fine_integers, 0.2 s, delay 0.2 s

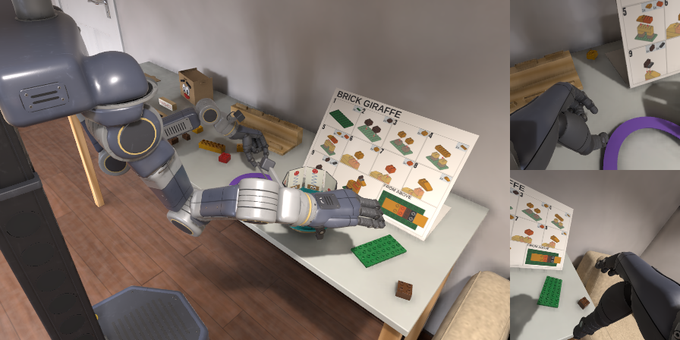R 399 -470 198, 49 -4 -87, 77 -45 45, 96, tips 15 -12 123, 21 106 124, 4 106 125, -13 107 122, -28 104 102. L 545 -7 46, 7 -47 -88, -99 -15 0, 22, tips 15 -21 125, 15 -72 126, 6 -43 74, -10 -40 66, -21 -39 60. Camera -80 -779 710, 50 64 -58, 79 -61 1
39893,-46975,19813,23736,14469,5887,9600,1495,-1205,12306,2111,10566,12424,396,10633,12532,-1254,10669,12162,-2814,10437,10222,54525,-714,4586,21001,-18071,5318,2190,1513,-2101,12456,1535,-7233,12563,607,-4349,7412,-992,-3999,6577,-2139,-3877,5976

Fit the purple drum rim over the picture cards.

39892,-46981,19821,23736,14468,5890,9600,1492,-1200,12307,2112,10562,12425,393,10631,12533,-1256,10666,12164,-2815,10434,10224,54337,-3782,4614,21006,-18062,5306,2229,1547,-2127,12422,1513,-7233,12562,634,-4321,7443,-996,-3991,6566,-2116,-3876,5987
